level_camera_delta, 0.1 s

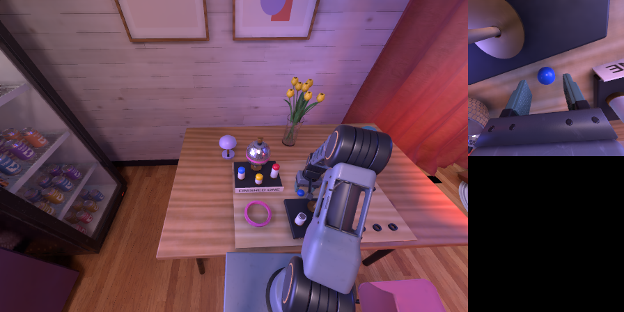R 335 717 457, 0 100 0, -99 0 12, 57. Base. Camera 776, 0 73 68, 100 0 0

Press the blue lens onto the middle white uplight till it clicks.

R500515501 B500500500
